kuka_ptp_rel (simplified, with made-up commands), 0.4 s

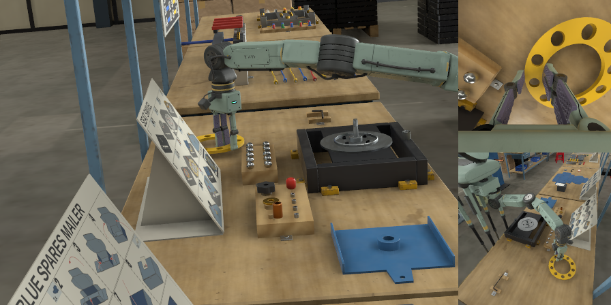R joints -3 104 109 48 67 86 -82, 871 -228 36, 0 0 -100, 65 -76 0, 36. Torso joints 618. Base. Camera 797 1758 614, 4 -96 -29, -100 -1 -9

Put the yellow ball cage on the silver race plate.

PTP_REL {A1 -4.42, A2 5.14, A3 -2.84, A4 6.13, A5 -1.98, A6 3.04, A7 1.32}
GRIP(26.6)
